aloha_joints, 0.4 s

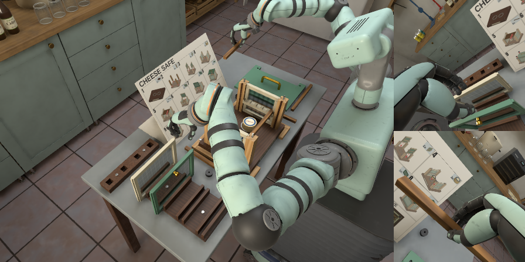R joints 109 69 -75 100 103 -88 84, 603 -186 245, 1 0 -100, 100 2 1, 9, tips 12 29 104, 20 51 105, 6 51 105. L joints 83 108 -42 124 118 -99 90, 456 356 278, 0 0 -100, -96 -28 0, 26, tips 12 -20 105, 20 -59 106, 6 -58 105. Torso joints 168. Base. Camera 99 760 917, 40 -52 -76, -80 -60 0
[1.444, 1.887, -0.740, 2.168, 2.062, -1.725, 1.570, 0.33, 0.012, -0.020, 0.105, 0.020, -0.059, 0.106, 0.006, -0.058, 0.105, 1.907, 1.209, -1.305, 1.745, 1.797, -1.541, 1.458, 0.11, 0.012, 0.029, 0.104, 0.020, 0.051, 0.105, 0.006, 0.051, 0.105, 0.168, 0.000, 0.000, 0.000]

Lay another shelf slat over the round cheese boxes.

[1.444, 1.887, -0.740, 2.168, 2.061, -1.723, 1.569, 0.33, 0.012, -0.019, 0.105, 0.020, -0.059, 0.106, 0.006, -0.058, 0.105, 2.035, 1.120, -1.367, 2.013, 1.846, -1.672, 1.879, 0.00, 0.014, 0.043, 0.099, 0.019, 0.044, 0.103, 0.005, 0.044, 0.102, 0.168, 0.000, 0.000, 0.000]
